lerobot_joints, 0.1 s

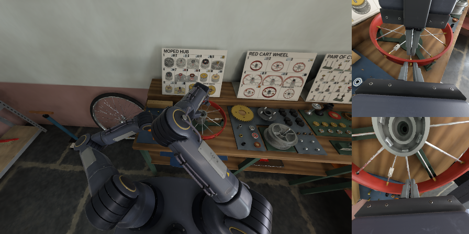R joints -58 77 -79 86 67 85 37, 480 -14 81, -15 24 -96, -86 -51 1, 2. L joints 52 91 89 124 -108 61 12, 452 29 79, 39 -64 -66, -86 -51 0, 13. Torso joints 481. Base. Head 5 52. Camera 48 8 680, 61 5 -79, 9 -100 0
{"right_j1.pos": -58.2, "right_j2.pos": 76.8, "right_j3.pos": -78.7, "right_j4.pos": 86.0, "right_j5.pos": 67.0, "right_j6.pos": 85.4, "right_j7.pos": 37.1, "right_grip.pos": 2, "left_j1.pos": 52.4, "left_j2.pos": 91.2, "left_j3.pos": 89.4, "left_j4.pos": 124.1, "left_j5.pos": -107.8, "left_j6.pos": 61.5, "left_j7.pos": 12.4, "left_grip.pos": 12, "t1.pos": 480.8, "forward.pos": 0.0, "left.pos": 0.0, "turn_left.pos": 0.0, "pan.pos": 5.0, "tilt.pos": 51.9}

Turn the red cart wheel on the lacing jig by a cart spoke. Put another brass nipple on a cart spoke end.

{"right_j1.pos": -58.3, "right_j2.pos": 76.8, "right_j3.pos": -78.6, "right_j4.pos": 86.1, "right_j5.pos": 67.2, "right_j6.pos": 85.4, "right_j7.pos": 37.2, "right_grip.pos": 0, "left_j1.pos": 53.2, "left_j2.pos": 92.0, "left_j3.pos": 88.1, "left_j4.pos": 123.3, "left_j5.pos": -108.4, "left_j6.pos": 60.4, "left_j7.pos": 10.9, "left_grip.pos": 12, "t1.pos": 480.6, "forward.pos": 0.0, "left.pos": -0.1, "turn_left.pos": 0.0, "pan.pos": 5.0, "tilt.pos": 51.9}
